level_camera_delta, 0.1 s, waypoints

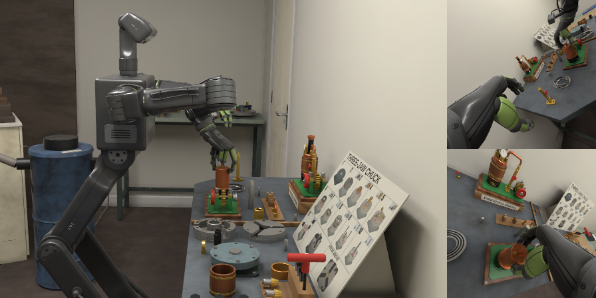R 9 420 1651, 0 100 1, 88 1 -47, 45, tips 15 15 125, 24 75 126, 6 75 125, -10 42 56, -22 42 51. L 0 345 2062, 28 91 -30, -63 41 66, 67, tips 15 -6 124, 24 -88 125, 6 -88 125, -10 -40 66, -21 -39 60. Base. Camera 546, 1 21 98, 100 -3 0

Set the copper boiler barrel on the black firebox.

R500491500501499500511t500494500i500509500m500509500r500499502l501500500 L500500500500501500501t500501500i500500500m500499500r500500500l499500499 B499499500
